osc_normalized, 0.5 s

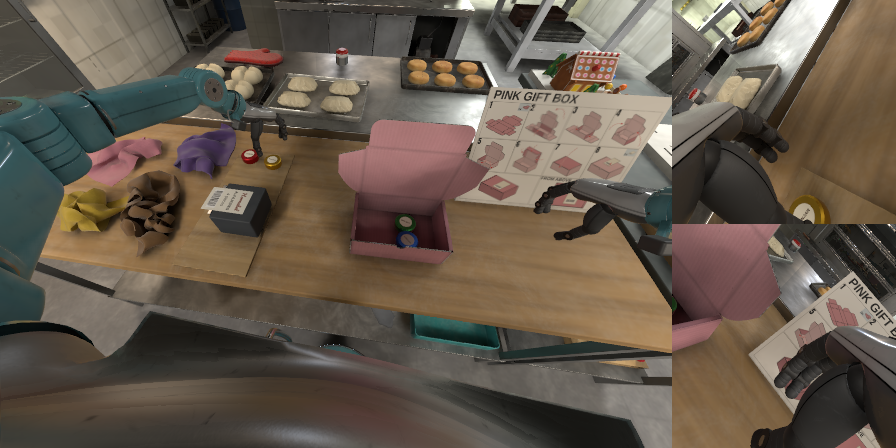R 453 -359 173, 8 3 -100, 94 34 9, 44, tips 15 17 124, 21 76 125, 4 76 125. L 638 307 123, 3 -2 -100, -89 45 -4, 78, tips 15 0 124, 22 -93 125, 4 -93 126. Base. Camera 124 14 541, 54 11 -83, 19 -98 0

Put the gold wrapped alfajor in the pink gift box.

[0.000, 0.000, 0.000, 0.000, 0.000, 0.000, 0.08, 0.000, 0.000, 0.000, 0.000, 0.000, 0.000, 0.000, 0.000, 0.000, 0.176, 0.171, -0.330, 0.002, 0.006, 0.171, -0.63, 0.000, 0.000, 0.000, 0.000, 0.000, 0.000, 0.000, 0.000, 0.000, 0.000, 0.000, 0.000]
